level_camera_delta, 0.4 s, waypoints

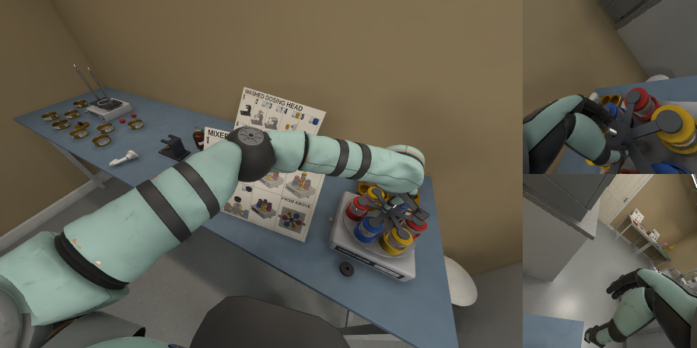R 457 212 128, 0 100 0, 53 0 -85, 58, tips 13 4 105, 17 74 106, 4 75 106. L 349 419 263, 1 100 -2, -90 0 -43, 30, tips 12 -16 105, 18 -60 106, 3 -57 105. Base. Head 13 42. Camera 587, -2 73 68, 100 2 0

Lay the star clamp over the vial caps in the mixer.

R500500500500500500501t500500500m500500500 L496466500500498500509t500505500i500493500m500492500
